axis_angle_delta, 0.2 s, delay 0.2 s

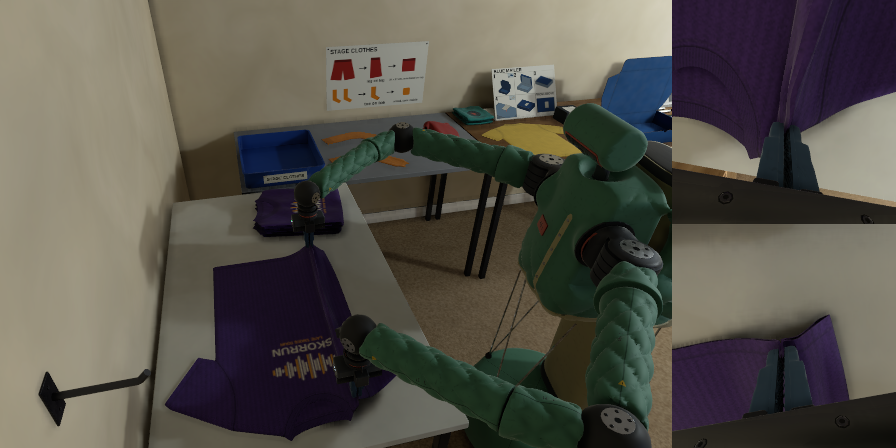R 896 -217 64, 0 0 -100, -98 -19 0, 4. L 774 402 65, 0 0 -100, -98 -19 0, 4. Base. Camera 856 1110 1068, -4 -82 -57, -100 4 0

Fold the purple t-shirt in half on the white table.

right position: 2.4 0.3 5.1; rotation: -0.38 -0.92 -0.07 0.2; gripper: 0.2
left position: 2.4 0.6 5.1; rotation: 0.91 -0.02 0.41 0.1; gripper: 0.1
